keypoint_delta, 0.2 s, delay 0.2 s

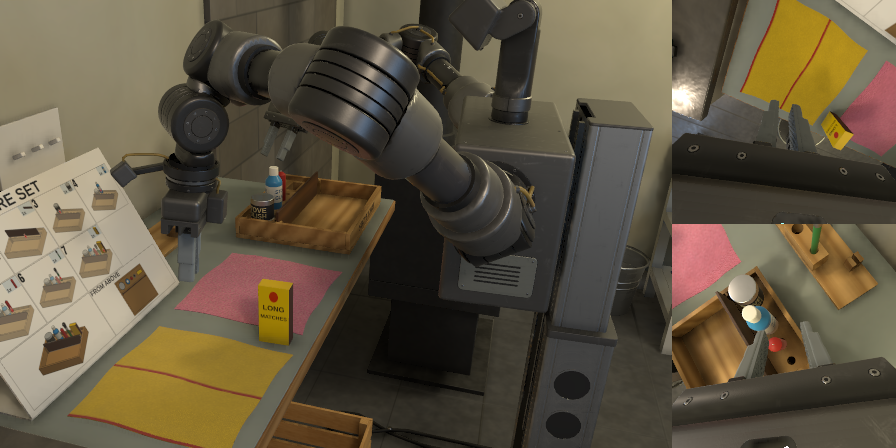R -137 482 1519, -36 82 -45, -79 0 61, 41. L -186 414 783, -8 100 0, 4 1 100, 14. Base. Camera 638, 1 40 92, 100 -3 0

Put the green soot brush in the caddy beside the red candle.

R438493469494500503498501508 L499501499501499501501499501
